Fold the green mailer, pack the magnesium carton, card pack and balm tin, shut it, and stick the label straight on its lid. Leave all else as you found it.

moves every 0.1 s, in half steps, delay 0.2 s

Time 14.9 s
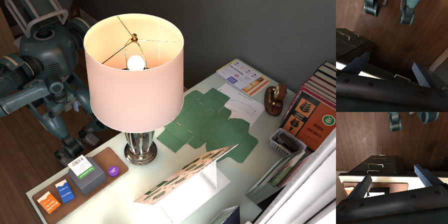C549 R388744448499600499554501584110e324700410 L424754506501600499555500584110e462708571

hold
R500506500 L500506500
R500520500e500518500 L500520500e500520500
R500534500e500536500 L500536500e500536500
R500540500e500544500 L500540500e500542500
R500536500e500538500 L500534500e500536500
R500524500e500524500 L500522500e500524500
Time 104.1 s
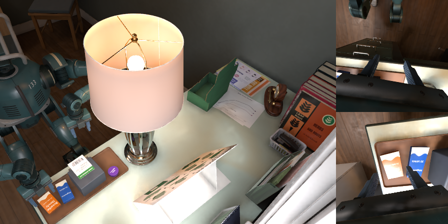C549 R380770363505600495565500576071e303720356 L402764441500600500581500559062e447711502

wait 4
R500498500
hold
hold
hold
R502516501
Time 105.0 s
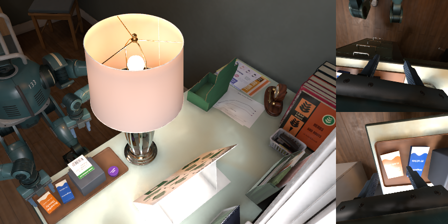C549 R380770363506600495565500576071e302720356 L402764441500600500581500559062e447711502

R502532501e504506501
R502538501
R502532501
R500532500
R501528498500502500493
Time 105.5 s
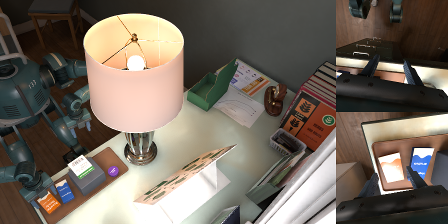C549 R381778363505600495565500576071e303722356 L402764441500600500581500559062e447711502

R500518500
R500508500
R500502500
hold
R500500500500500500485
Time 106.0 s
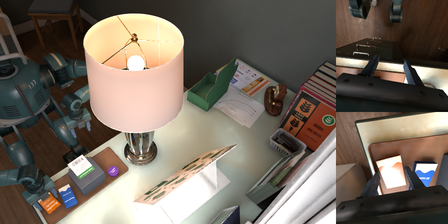C549 R381781363505600495565500576064e303724356 L402764441500600500581500559062e447711502

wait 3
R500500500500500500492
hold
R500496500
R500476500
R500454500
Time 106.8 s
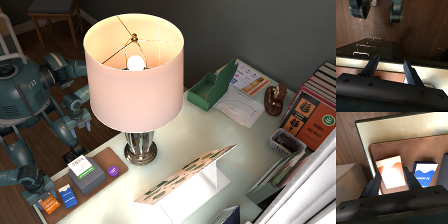C549 R381781363505600495565500576055e303724356 L402764441500600500581500559062e447711502

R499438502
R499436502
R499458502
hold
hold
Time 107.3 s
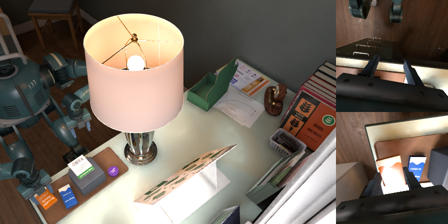C549 R381767363505600495565500576055e303718356 L402764441500600500581500559062e447711502

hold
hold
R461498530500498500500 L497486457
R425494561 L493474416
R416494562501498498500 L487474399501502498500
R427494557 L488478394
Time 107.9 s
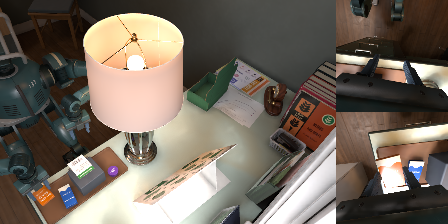C549 R372767370506600494565501576055e296718355 L402761432500600500580500559062e445710493

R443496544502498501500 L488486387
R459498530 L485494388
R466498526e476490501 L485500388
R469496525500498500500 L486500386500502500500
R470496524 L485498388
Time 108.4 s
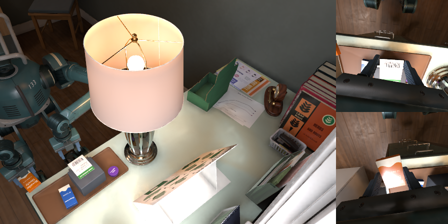C549 R358766381506600495564500577055e285718354 L398758401500600501581499559062e433708467

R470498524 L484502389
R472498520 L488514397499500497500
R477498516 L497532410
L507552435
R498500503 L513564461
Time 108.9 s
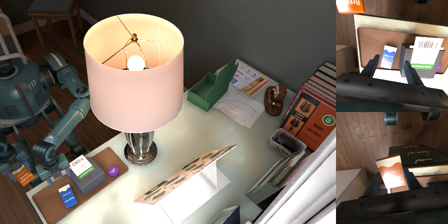C549 R350766387506600495563500578055e280717355 L394761373501600503581497558062e410711444

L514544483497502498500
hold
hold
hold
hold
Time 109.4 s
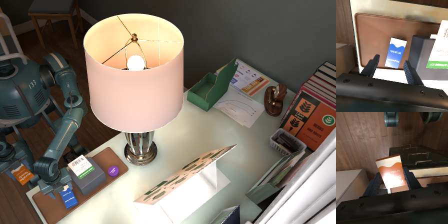C549 R350766387506600495563500578055e280717355 L396770368502600502582498557062e406716441

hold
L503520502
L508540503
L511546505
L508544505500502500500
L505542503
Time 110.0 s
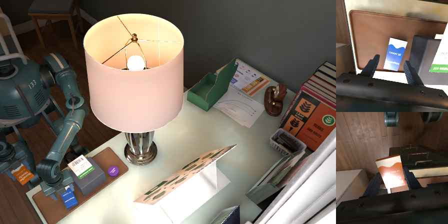C549 R350766387506600495563500578055e280717355 L397777368502600502582498557062e408720442

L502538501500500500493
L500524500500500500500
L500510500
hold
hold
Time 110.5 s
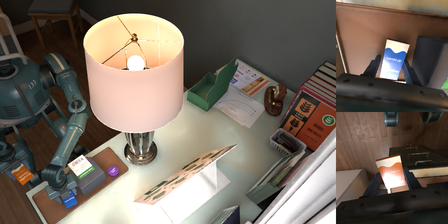C549 R350766387506600495563500578055e280717355 L398785369501600502582498557055e408724442

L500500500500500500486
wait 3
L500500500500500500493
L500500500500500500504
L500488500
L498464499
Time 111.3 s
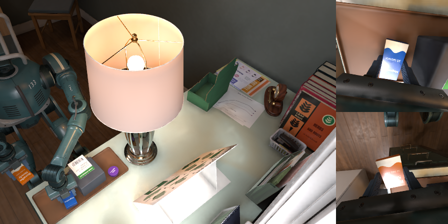C549 R350766387506600495563500578055e280717355 L398785369502600502582498557046e408724442

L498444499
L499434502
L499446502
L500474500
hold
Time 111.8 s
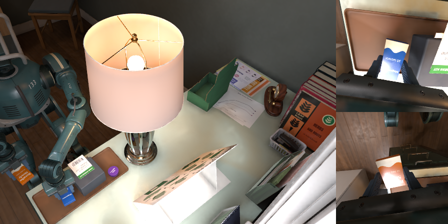C549 R350766387506600495563500578055e280717355 L398771369502600502582498557046e408717442

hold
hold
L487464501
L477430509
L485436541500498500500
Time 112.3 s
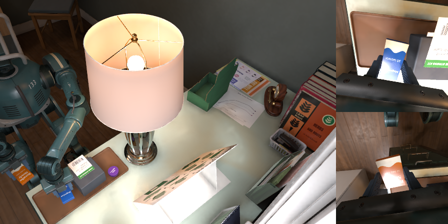C549 R350766387506600495563500578055e280717355 L397768369502600502582498557046e408715442

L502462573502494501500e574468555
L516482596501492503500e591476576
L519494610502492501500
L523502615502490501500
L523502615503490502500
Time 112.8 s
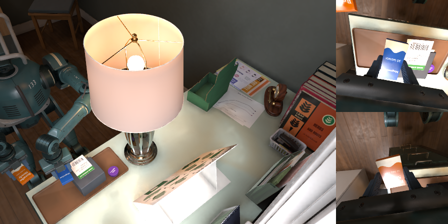C549 R350766387506600495563500578055e280717355 L398757389502600501579498561046e426707458

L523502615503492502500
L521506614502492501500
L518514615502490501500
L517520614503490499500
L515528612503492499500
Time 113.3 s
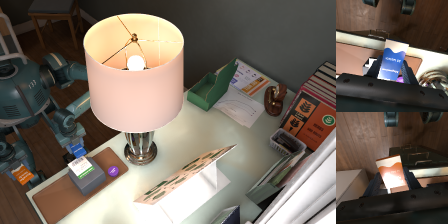C549 R350766387506600495563500578055e280717355 L404759423501600501573498568046e442708485

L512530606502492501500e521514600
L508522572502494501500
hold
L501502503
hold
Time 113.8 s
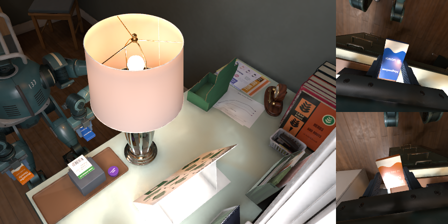C549 R350766387506600495563500578055e280717355 L407764442501600502570498571046e447711504

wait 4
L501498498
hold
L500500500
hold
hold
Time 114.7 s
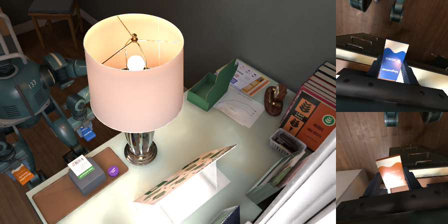C549 R350766387506600495563500578055e280717355 L407764442501600502570498571046e447711504

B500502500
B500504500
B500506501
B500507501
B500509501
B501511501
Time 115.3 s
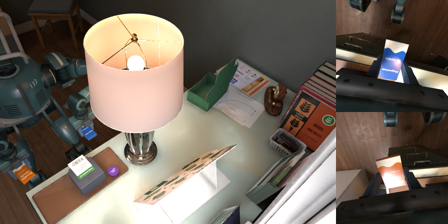C549 R351766389506600495563500578055e282717356 L409764443501600502570498572046e449711506

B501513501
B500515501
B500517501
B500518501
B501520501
